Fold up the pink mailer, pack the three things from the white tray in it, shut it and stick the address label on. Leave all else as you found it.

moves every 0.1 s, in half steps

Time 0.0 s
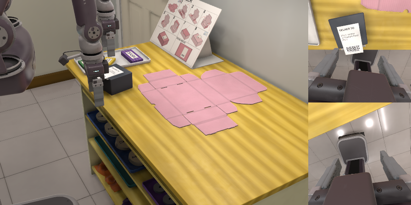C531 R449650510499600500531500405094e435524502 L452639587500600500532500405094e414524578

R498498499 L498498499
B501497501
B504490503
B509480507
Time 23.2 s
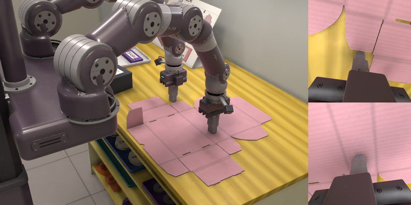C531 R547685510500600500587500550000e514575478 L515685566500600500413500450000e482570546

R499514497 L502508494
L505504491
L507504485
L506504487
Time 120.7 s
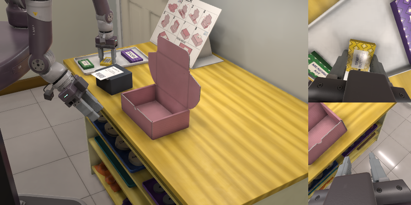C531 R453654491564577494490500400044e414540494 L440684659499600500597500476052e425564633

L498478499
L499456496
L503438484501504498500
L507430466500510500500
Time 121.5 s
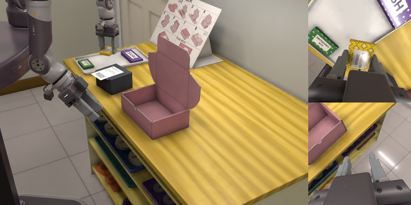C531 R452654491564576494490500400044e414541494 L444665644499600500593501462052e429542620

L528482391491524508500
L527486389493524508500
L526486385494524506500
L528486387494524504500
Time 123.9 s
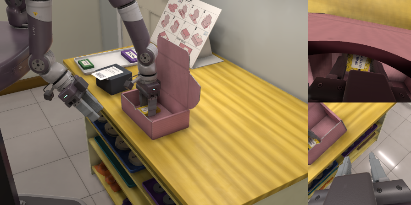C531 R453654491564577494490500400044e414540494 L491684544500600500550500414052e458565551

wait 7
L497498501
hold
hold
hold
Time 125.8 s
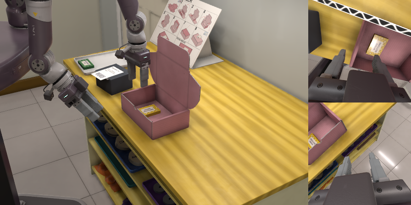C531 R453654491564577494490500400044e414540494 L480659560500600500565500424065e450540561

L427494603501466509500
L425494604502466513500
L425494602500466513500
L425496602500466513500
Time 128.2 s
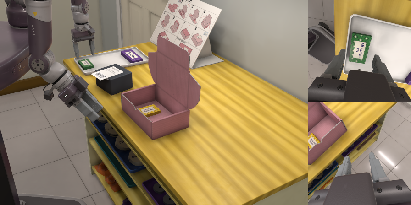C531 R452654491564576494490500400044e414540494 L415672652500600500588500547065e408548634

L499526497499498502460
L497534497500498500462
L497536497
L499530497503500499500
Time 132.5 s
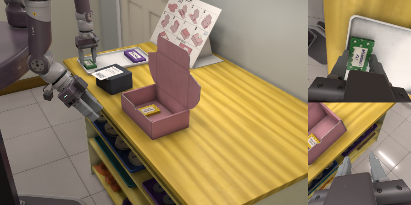C531 R452654490564576494490500400044e414541494 L418681651498600499587502548050e413557636

R503498505
hold
hold
hold
L503510499
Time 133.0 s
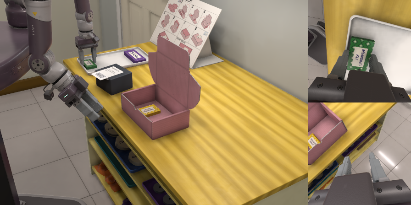C531 R453654491564576494490500400044e414540494 L418681651498600499587502548050e413557636

L500502500
L502498501
L506498502
L513498504
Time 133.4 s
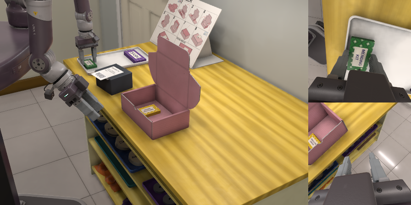C531 R453654491564576494490500400044e414540494 L418681652500600500587500549050e412556635

L519498506
L518498508
L517500507500500500513
L510500503
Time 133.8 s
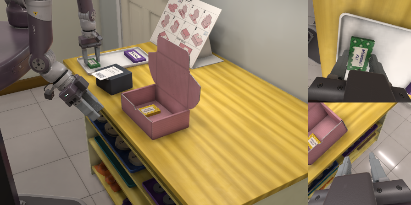C531 R453654491564576494490500400044e414540494 L422681654500600500587500549059e414557635

hold
hold
L498498499
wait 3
R499500497
hold
L499498497
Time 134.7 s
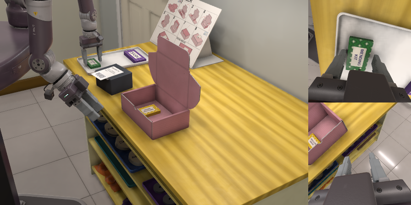C531 R453654491564576494490500400044e414540494 L422681654500600500587500548063e415557635

hold
hold
L499508497
L499516497500500500497
L501512498
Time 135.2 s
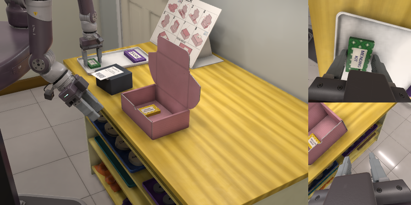C531 R453654491564576494490500400044e414540494 L422684654500600500587500548060e415559635

L501504498500500500497
L498498499
L498496499501500498497
hold
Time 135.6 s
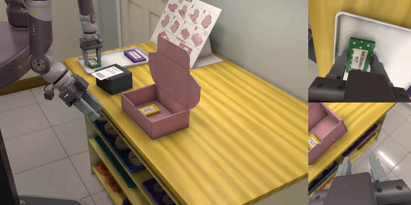C531 R453654491564576494490500400044e414540494 L423684654500600500587500548054e415559636

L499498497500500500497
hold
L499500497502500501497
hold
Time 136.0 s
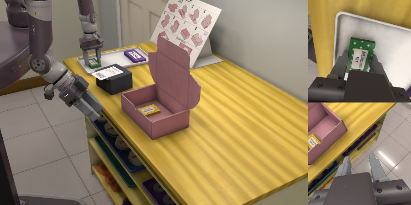C531 R453654491564576494490500400044e414540494 L422684654500600501587500548051e415559635

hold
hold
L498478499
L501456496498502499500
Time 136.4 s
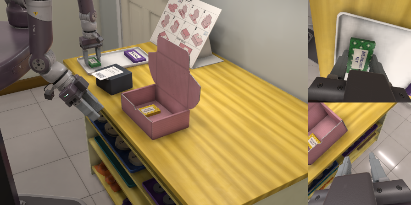C531 R453654491564576494490500400044e414540494 L422681654500600500588500548051e415558635

L507434483495510503500
L517424468492520504500
L530424445491532503500
L541436423490542505500
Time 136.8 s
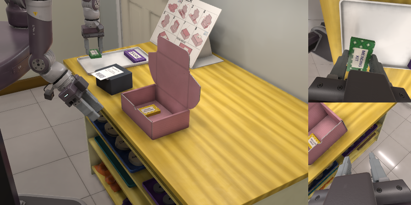C531 R453654491564576494490500400044e414540494 L426667647498600496594503535051e417544628

L549458406490546505500
L554476396490548505500
L557486394492548504500
L557490392495548503500
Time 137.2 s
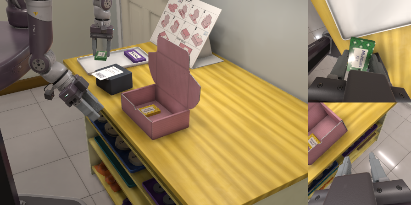C531 R453654491564576494490500400044e414540494 L440661623491599493600509496050e428538614

L556490390495548503500
L556488390496548501500
L556488392499548497500
L555490394499546496500
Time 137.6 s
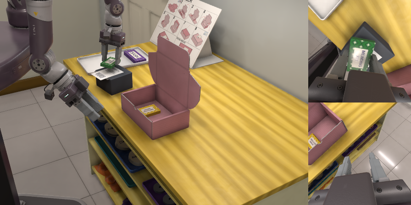C531 R453654491564577494490500400044e414540494 L451659603488599495593510465050e440535596

L557492394499542496500
L559494393500536494500
L563498396501530490500
L564500399500524487500
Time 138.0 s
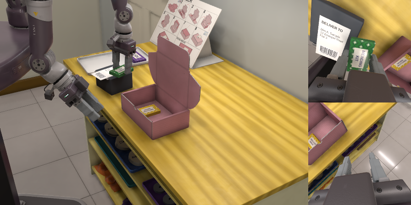C531 R453654491564577494490500400044e414540494 L466658578493600501579506439050e445535577

L566500397498522487500
L566500397498522487500
L567500395499522491500
L566502397497520495500
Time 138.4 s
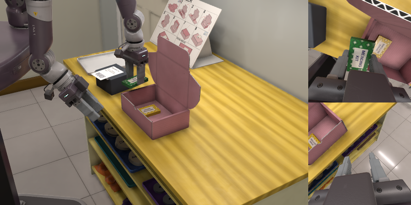C531 R453654491564576494490500400044e414540494 L481658556499600501568501427050e448539561

L566502397497520497500
L566502397498522499500
L566502399498522499500
L562510404498520499500
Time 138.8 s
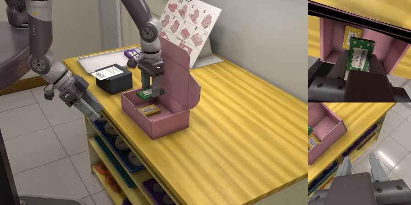C531 R453654491564577494490500400044e414540494 L494659537499600501557501418050e452548548

L545538430499516497500
L529568457499510497500
L513588479
L502596494
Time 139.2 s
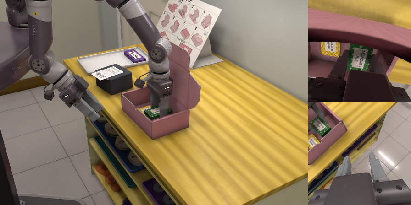C531 R453654491564577494490500400044e414540494 L501675526499600501551501414050e456565542

L498574499
L498544499
L500520500
L500508500499500497513
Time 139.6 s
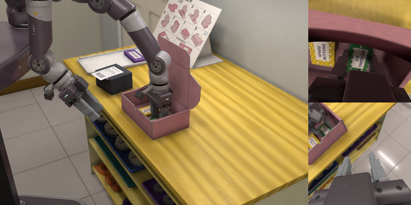C531 R453654491564576494490500400044e414540494 L502683526500600500551500414053e457575541

hold
L498504499500500500500
L498498499
hold
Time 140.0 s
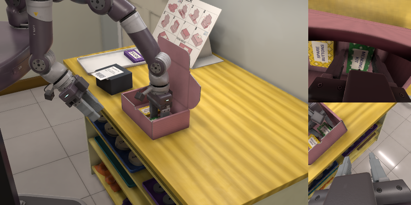C531 R453654491564577494490500400044e414540494 L502684526500600500551500414064e457575541

hold
hold
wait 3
L499498504
hold
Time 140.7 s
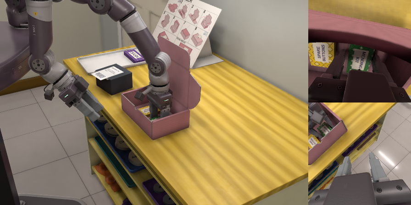C531 R453654491564577494490500400044e414540494 L502684526500600500551500414064e457575541

L497498501
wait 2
L498466499
L497432501
L494408504
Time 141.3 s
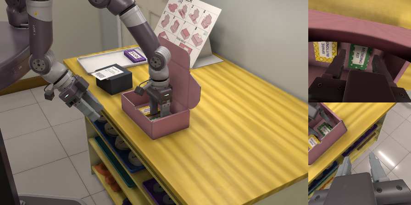C531 R453654491564577494490500400044e414540494 L502677526500600500551500414064e457568542

L487400515500502500500
L473416540499512502500
L458448564501520504500
L445474585501526504500
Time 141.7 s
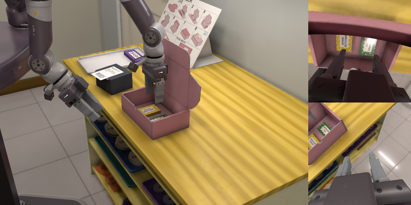C531 R453654491564576494490500400044e414540494 L496660534500600500543500410064e453550547

L435488599501530504500
L429494605501532504500
L428494607501532504516
L429494605501530504500
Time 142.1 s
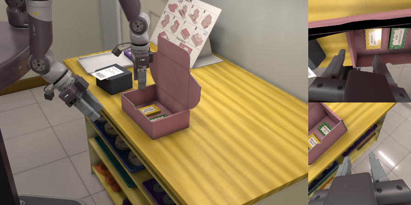C531 R453654491564577494490500400044e414540494 L482659556498600499521500402080e449540560

L428496607501530504500
L429496605500532506500
L433494605499532508500
L446496609500532506500
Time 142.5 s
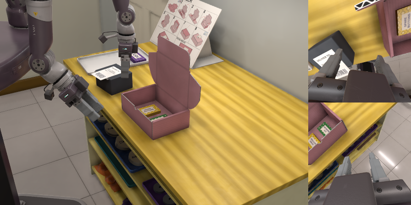C531 R453654491564577494490500400044e414540494 L467658579494600499498499400080e445536576

L462498614501534504500
L484500617504538501500
L503502621506542500500
L513502624506542500500
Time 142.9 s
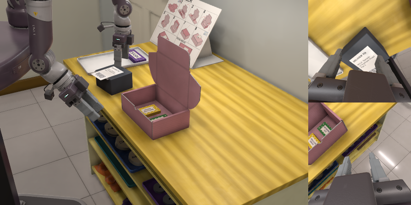C531 R453654491564577494490500400044e414540494 L463658604493600502470499405080e442537592

L517502625506542502500
L517502623505542504500
L517502623503540503500
L519502624504542501500
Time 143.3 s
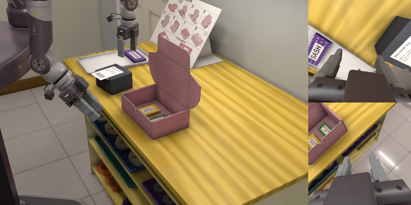C531 R453654491564577494490500400044e414540494 L467659631492600505442500419080e441543607

L519502624506542502500
L517500623506540502500
L518502621506540502500
L515514610504538501500
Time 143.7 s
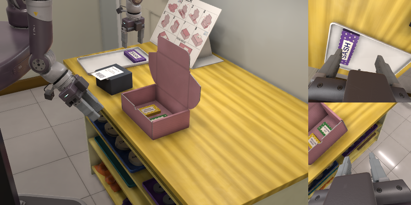C531 R453654491564577494490500400044e414540494 L471660655492599509422500437080e440554619

L513528592504532501500
L508548555504520499500
L503558522
L499538504
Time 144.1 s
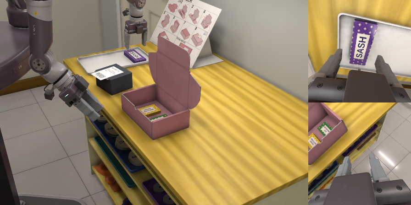C531 R453654491564577494490500400044e414540494 L474670671493599512411499454080e440570625

hold
hold
hold
hold
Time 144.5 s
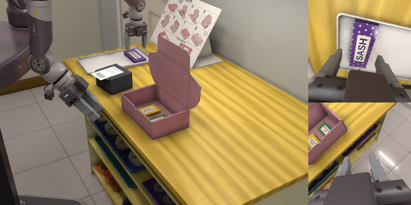C531 R453654491564577494490500400044e414540494 L474671671494599512411500454080e440571625

hold
R497498497 L498498499
hold
R497500497
hold
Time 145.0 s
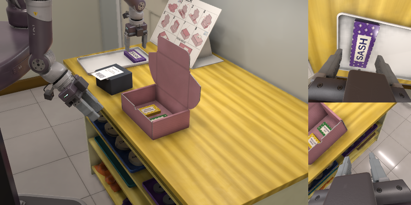C531 R453654491564577494490500400044e414540494 L474672671494599513411500454080e440571625

R499498497
hold
L496506499
L492522499500498500500
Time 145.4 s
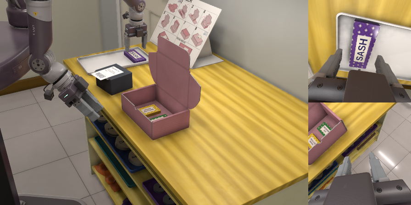C531 R453654491564577494490500400044e414540494 L473673672494599512411500454080e440572625

L491534501
L493540502500498500500
L496538499
L499530497
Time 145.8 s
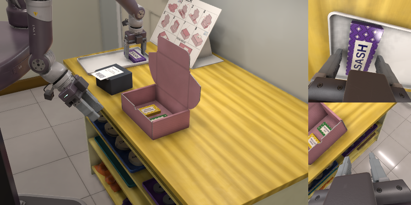C531 R453654491564577494490500400044e414540494 L473682672493599512412500453080e439580626

L499518497
hold
hold
L496498499500500500497
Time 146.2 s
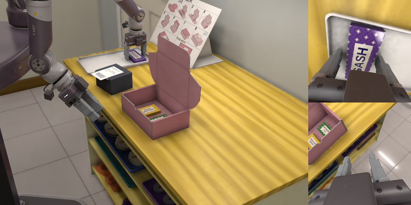C531 R453654491564577494490500400044e414540494 L472684672493599512412500453080e439583626

hold
L499496497500500500497
L499496497
L499498497500500500497
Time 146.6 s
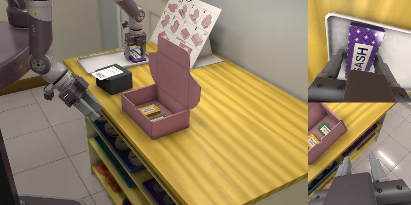C531 R453654491564577494490500400044e414540494 L472684672493599512412500453074e439583626

hold
L496496499501500498497
L496496499
L498496499502500501497
